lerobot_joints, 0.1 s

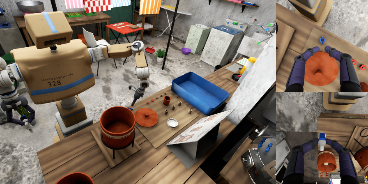R joints 140 40 -100 129 -83 35 88, 313 -253 285, 12 0 -99, -1 100 0, 14, tips 0 -15 145, 0 15 146. L joints 117 49 -134 94 -69 30 71, 351 387 96, -21 -16 -97, -52 86 -3, 14, tips 0 16 146, 0 -15 146. Torso joints 480. Base. Camera 970 -132 907, -57 50 -65, 60 79 9
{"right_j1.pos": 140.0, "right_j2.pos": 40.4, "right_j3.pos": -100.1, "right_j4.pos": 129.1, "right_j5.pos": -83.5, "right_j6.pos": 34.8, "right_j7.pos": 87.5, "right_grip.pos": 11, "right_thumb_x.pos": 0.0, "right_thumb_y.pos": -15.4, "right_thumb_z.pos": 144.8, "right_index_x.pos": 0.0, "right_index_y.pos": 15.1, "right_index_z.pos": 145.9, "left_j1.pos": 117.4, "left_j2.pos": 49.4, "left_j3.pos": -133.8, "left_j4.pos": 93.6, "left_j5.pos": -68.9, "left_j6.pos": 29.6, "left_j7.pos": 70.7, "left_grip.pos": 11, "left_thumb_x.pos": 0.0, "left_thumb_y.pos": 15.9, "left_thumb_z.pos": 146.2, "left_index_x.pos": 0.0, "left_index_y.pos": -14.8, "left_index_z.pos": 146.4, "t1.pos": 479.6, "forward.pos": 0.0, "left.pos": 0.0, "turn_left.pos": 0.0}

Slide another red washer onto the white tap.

{"right_j1.pos": 139.9, "right_j2.pos": 40.5, "right_j3.pos": -100.1, "right_j4.pos": 129.3, "right_j5.pos": -83.4, "right_j6.pos": 34.7, "right_j7.pos": 87.6, "right_grip.pos": 0, "right_thumb_x.pos": 0.0, "right_thumb_y.pos": 10.1, "right_thumb_z.pos": 130.6, "right_index_x.pos": 0.0, "right_index_y.pos": -23.3, "right_index_z.pos": 121.6, "left_j1.pos": 112.3, "left_j2.pos": 49.2, "left_j3.pos": -131.2, "left_j4.pos": 90.7, "left_j5.pos": -69.4, "left_j6.pos": 27.1, "left_j7.pos": 71.0, "left_grip.pos": 12, "left_thumb_x.pos": 0.0, "left_thumb_y.pos": 16.2, "left_thumb_z.pos": 146.3, "left_index_x.pos": 0.0, "left_index_y.pos": -15.4, "left_index_z.pos": 146.3, "t1.pos": 480.2, "forward.pos": 0.0, "left.pos": 0.0, "turn_left.pos": 0.0}
